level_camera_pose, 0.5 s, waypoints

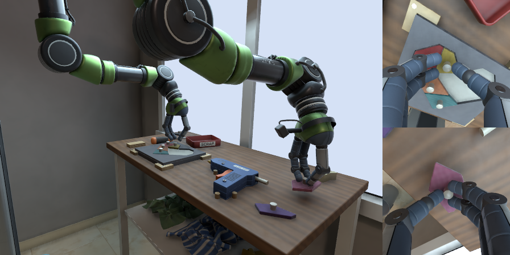R 272 210 490, 1 100 6, -17 -5 98, 4, tips 0 -12 146, 12 11 147, -12 9 146. L -56 204 854, -2 100 1, 89 3 -45, 15, tips 0 16 145, 12 -14 146, -12 -17 146. Base. Camera 261, 0 19 98, 100 -1 0
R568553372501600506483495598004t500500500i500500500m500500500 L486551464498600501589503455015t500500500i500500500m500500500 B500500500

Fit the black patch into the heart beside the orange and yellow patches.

R540543401519593532528463589000t500503498i500495498m500499499 L486543490498600500600502499016i500499500
